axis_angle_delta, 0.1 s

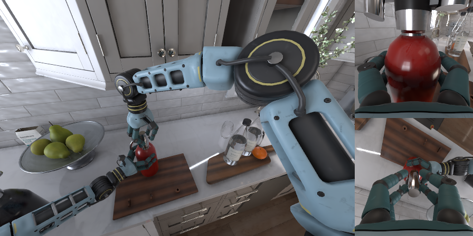R 488 15 324, 2 0 -100, -45 89 -1, 21, tips 18 -19 131, 19 18 131, -19 20 131, -19 -20 131. L 545 31 163, 57 -82 1, -82 -57 0, 88, tips 19 50 132, 19 -55 131, -19 -58 131, -19 53 132. Base. Camera 138 -21 663, 78 -21 -60, -26 -97 0

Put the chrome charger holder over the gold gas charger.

right position: -0.2 0.7 -0.2; rotation: 0.00 0.00 -1.00 23.0; gripper: 2.1; thumb: 0.0 0.0 0.0; index: 0.0 0.0 0.0; middle: 0.0 -2.3 -0.9; ring: 0.0 2.3 -0.9
left position: 0.0 0.0 0.0; rotation: 0.87 -0.21 0.45 0.2; gripper: 7.4; thumb: 0.0 -3.1 -0.1; index: 0.2 4.6 -0.5; middle: 0.2 4.3 -0.1; ring: 0.2 -3.9 -0.3
base: 0.0 0.0 0.0
